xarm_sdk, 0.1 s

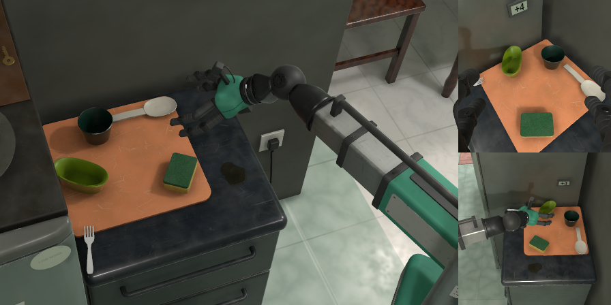R 295 766 293, -15 81 -56, 98 18 0, 114, tips 18 -65 147, 18 65 147, -18 65 147, -18 -65 147. Camera -666 344 1534, 57 19 -80, 40 -91 7
arm.set_servo_cartesian([295.5, 765.9, 292.8, -180.0, -55.7, 100.3])
arm.set_gripper_position(768)
arm.move_thumb(18.4, -64.8, 146.6)
arm.move_index(18.4, 65.2, 146.6)
arm.move_middle(-18.4, 65.1, 146.6)
arm.move_ring(-18.4, -65.2, 146.6)

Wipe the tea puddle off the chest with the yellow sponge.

arm.set_servo_cartesian([295.5, 766.0, 267.9, -179.9, -56.5, 100.3])
arm.set_gripper_position(767)
arm.move_thumb(18.4, -65.5, 147.0)
arm.move_index(18.4, 64.9, 147.0)
arm.move_middle(-18.4, 64.9, 147.0)
arm.move_ring(-18.4, -64.9, 147.0)
